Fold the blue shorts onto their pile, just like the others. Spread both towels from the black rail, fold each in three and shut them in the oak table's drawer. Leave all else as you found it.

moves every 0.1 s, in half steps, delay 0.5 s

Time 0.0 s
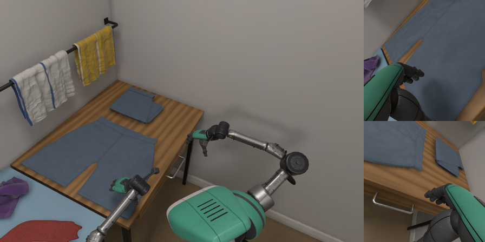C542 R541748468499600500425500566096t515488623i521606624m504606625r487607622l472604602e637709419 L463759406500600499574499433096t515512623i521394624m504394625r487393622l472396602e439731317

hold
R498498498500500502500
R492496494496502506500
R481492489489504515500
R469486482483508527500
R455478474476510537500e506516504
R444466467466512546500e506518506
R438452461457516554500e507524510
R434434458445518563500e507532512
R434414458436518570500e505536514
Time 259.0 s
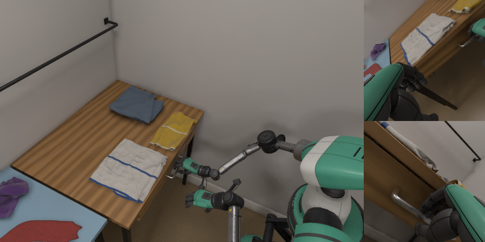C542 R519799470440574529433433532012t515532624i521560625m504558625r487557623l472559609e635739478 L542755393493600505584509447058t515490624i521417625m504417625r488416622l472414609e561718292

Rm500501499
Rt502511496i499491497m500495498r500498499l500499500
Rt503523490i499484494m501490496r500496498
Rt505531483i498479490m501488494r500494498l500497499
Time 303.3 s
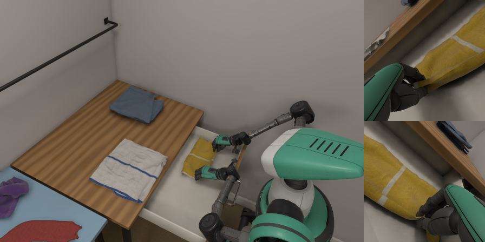C542 R578802514481598509411479540000t514540625i522553626m503553626r487547622l473549609e673703498 L559805463481598510585521452000t517438619i522424625m504425624r488428621l472424609e555755368

R502498500t504526488i498489495m501496497r499507501l498507501 Lt501495496i499512498m500502499r500496500l500499500
R502496500t502497498i499510500m501514500r498521502l497521502 L502498500t499523505i499503499m500497500r500494500l501495500
R502496500t502477500i499521500m501528501r500535501l499529501 L504496498t499541506i499495500m500493501r500492500l501493500
R502496498498500502500t502471500i499523499m501522499r500523500 L504496498500500498500t499545504i500491500l500494500
R504494498t500474500i500520499m500514498r502509498 L502496498t499531501i500493501
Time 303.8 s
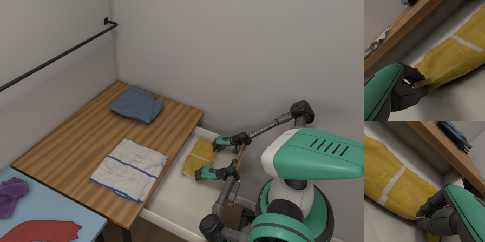C542 R578802513481598509411479540000t514540625i522553626m503553626r487547622l473549609e673703498 L559805463481598510585521452000t517438619i522424625m504425624r488428621l472424609e555756367

R502492500500500500500t499488499r501505498l502507498 L502492500
R502492500t499496500m500503500r501504499 L502492500t500508499
R502492500i500501500 L502492500t500502500
R502492500 L502492498
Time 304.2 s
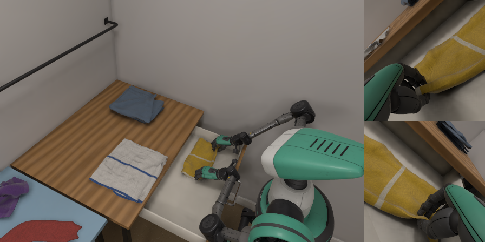C542 R579802513481598509411479540014t515536624i521562626m504567627r486568624l470569612e673702498 L559804463481598510585521452019t516458623i521425625m504422624r488421622l473419609e555756367

R502490498t500501500 L502490498t500499500
R500480498500500498500 L500480500t500499500
R498468500498500496500 L498466502500500498500
R496462500498500496500 L498460502498500496500
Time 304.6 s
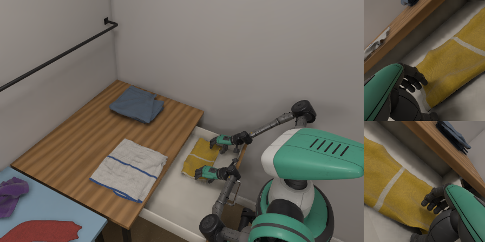C542 R579801513481598508411479540056t515511624i521582625m504581625r487581622l473583610e674701498 L560803463482598510585520452055t515489624i521418626m504419625r488418622l472416609e555756367

R496460500498500496500 L496458500498500494500
R488448503498500494500 L490446501498500494500e480476507
R478432503496500492500e480440495 L480432501496500492500e465454514
R474424501495500490500e470428494 L474424503496500492500e455438516
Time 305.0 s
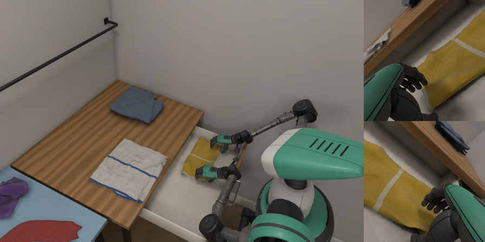C542 R579798513481598508411479540055t515512625i521582625m504582625r488582622l473584609e674699497 L560801463482598510585520452055t515489624i521418626m504419625r488418622l472416609e554755367

R474428499495500490500 L474426501496500492500e457434514
R480452497 L484450501e474456509
R492480498 L496480500498500498500e492482504
hold
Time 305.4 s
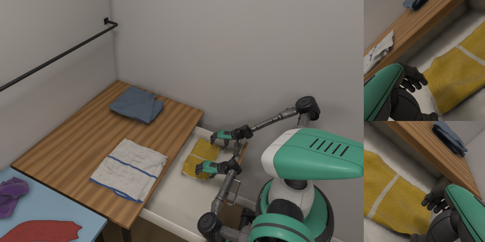C542 R578789513484598507410483541055t515512625i521582625m504582625r488582622l473584609e675692496 L559791463486599509586517452055t515488624i521418626m504419625r488418622l472416609e552752368

hold
hold
Re504506500
Re512516501
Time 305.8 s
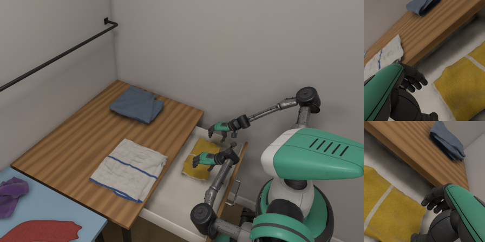C542 R574775514490599505409489541055t515512625i521582625m504582625r488582622l473584609e669678494 L554777463491599506587511451055t515488624i521418626m504419625r488418622l472416609e544740371

R502502498e518524501
R502500500e520526501
R494496496498498498500t500498500i500502500m500502500r500503500l500503500e512526503 L492494496t500502500i500497500m500497500r500497500l500497500e490490497
R465476486 L463476486e465458484
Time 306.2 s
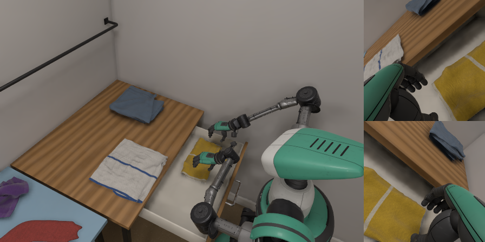C542 R574775514490599504410489541055t515512625i521582625m504582625r488582622l473584609e669678494 L555777463491599505587511451055t515488624i521418626m504419625r488418622l472416609e544740371

R441464475500498498500t500498500m500502500 L437462475500502498500t500502500e446440469
R430456470500496498500 L424454470e450448459
R430456470498496498500 L426456470e464468458
R432456472498496498500 L428454472498502498500e470476458
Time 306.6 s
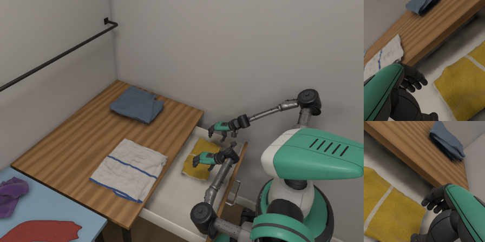C542 R574775514490599504410489541055t515512625i521582625m504582625r488582622l473584609e672683494 L555777463491599505587511451055t515488624i521418626m504419625r488418622l472416609e544740371

R432462472500496498500 L428460472e474478457
R428476466500496498500e436658509 L422474468498500498500
R422488462e416638499 L418486462e483500449
R420494458500498498500 L418492460500500498500e485506449
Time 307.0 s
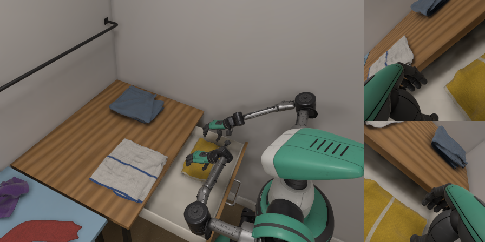C542 R563768510491600504409490540059t515510625i521584625m504584625r488585622l473587609e670690498 L543770459491599505586510451060t515490624i521416626m504416625r487415622l472413609e535731365

R420494458500496498500 L418494460498502498500
R420492458 L418492460
R422492458500498500500 L418490460500500498500
R422492460500498500500 L418490462500500498500
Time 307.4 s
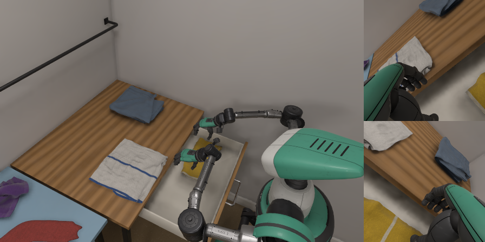C542 R549760504492600503408492538059t515510625i521584625m504584625r488585622l473587609e661717502 L527762453493600504586508450060t515490624i521416626m504416625r487415622l472413609e529726356

R422494462500498500500 L418492462
R422494462500498500500 L420492460498500498500
R422492460500498500500 L420492460
R424492460500498500500 L418492460500500498500e495484476
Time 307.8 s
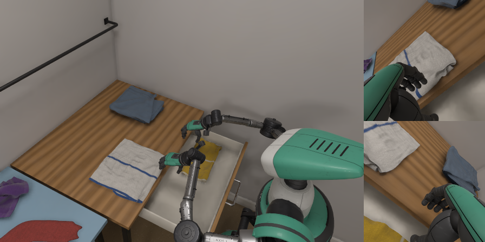C542 R532758495494600502407493536059t515510625i521584625m504584625r488585622l473587609e639735499 L510761444494600503586507449060t515490624i521416626m504416625r487415622l472413609e526726345

R424496466500498500500 L420494466500502498500
R425506480 L423506480498500498500
R426518494500500500500 L428518494498500498500
R428524502498500498500 L428522500498500498500
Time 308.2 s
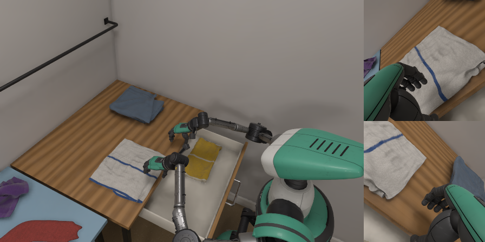C542 R515756486495600502406494534059t515510625i521584625m504584625r488585622l473587609e620739493 L492759436496600502586505449060t515490624i521416626m504416625r487415622l472413609e524724338

R428524500498500498500 L428522500498500498500
R426522500 L428522498
R436518502500502500500 L436518500500500498500
R464510502 L464510500
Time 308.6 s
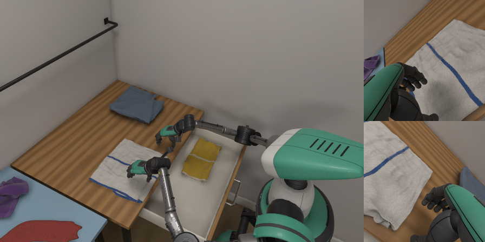C542 R498756479496600501406496533059t515510625i521584625m504584625r488585622l473587609e603738486 L474758429498600501585502448060t515490624i521416626m504416625r487415622l472413609e523722336

hold
R502500502500500502500
hold
hold
